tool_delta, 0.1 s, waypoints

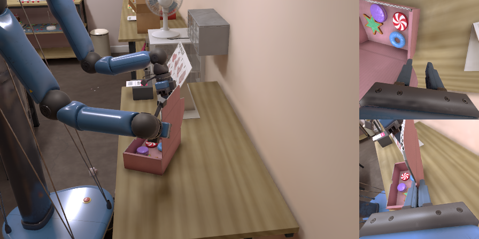R -67 623 1014, 18 57 80, 97 4 -24, 7. L -47 672 1279, 21 94 -27, 33 19 93, 34. Base. Camera 1569, 0 50 87, 100 1 0

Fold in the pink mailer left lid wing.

R501501499500500501499 L455539489514499488466 B500500500
